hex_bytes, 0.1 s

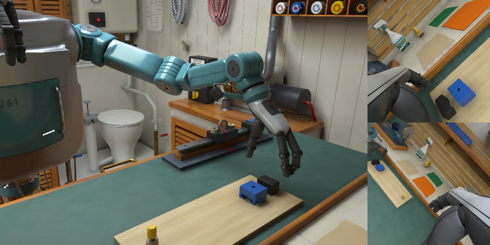R -307 66 549, 0 100 0, 75 0 -66, 96, tips 15 -12 123, 21 106 124, 4 106 125. L 192 311 650, -1 100 1, -62 -1 78, 93, tips 15 7 124, 24 -101 126, 7 -101 125. Camera 391, 0 32 95, 100 -1 0

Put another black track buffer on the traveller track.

8008008008008008000008008008008008008008008008008107ED80F8068127F207B800800800800800800800800800
